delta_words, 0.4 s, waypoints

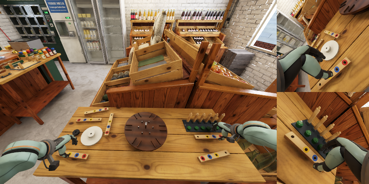R 447 545 313, 0 100 0, -1 0 100, 41, tips 12 12 104, 18 66 105, 3 67 105. L -316 501 215, 0 100 0, -11 0 -99, 42, tips 12 -12 105, 18 -66 106, 4 -67 105. Base. Head 1 32. Camera 1411, 0 61 79, 100 0 0

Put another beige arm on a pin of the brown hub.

R right 0 open 1t500500500i500500500m500500500 L right 1 down 46 tipaway 0 open 1t500500500i500500500m500500500 B500500500
